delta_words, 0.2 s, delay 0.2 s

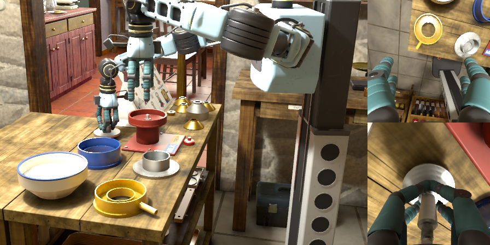R -274 585 1622, -4 100 -3, 54 0 -84, 0, tips 20 -2 128, 19 5 130, -19 11 130, -19 -12 131. L -100 303 1124, 0 100 0, 0 0 100, 112, tips 19 66 131, 19 -66 131, -19 -66 131, -19 66 131. Base. Camera 631, 1 33 94, 100 -2 0

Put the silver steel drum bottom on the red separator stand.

R right 2 up 37 near 1 tipaway 0t499507496i500483490m500480490r500523488 L right 1
